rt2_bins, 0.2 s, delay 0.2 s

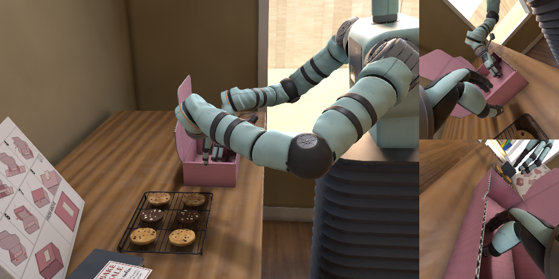R 471 -32 815, 0 0 -100, 38 93 0, 40, tips 13 13 105, 18 65 105, 3 66 105. L 492 165 923, 2 -15 -99, -4 99 -15, 41, tips 13 -13 104, 18 -67 105, 4 -66 105. Base. Camera 327 1194 1378, 14 -92 -37, -99 -14 -3

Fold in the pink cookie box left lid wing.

0 128 128 128 128 128 128 124 128 127 127 128 128 128 128 128 128 154 141 127 99 126 134 128 128 128 128 128 129 128 128 128 128 128 128 128
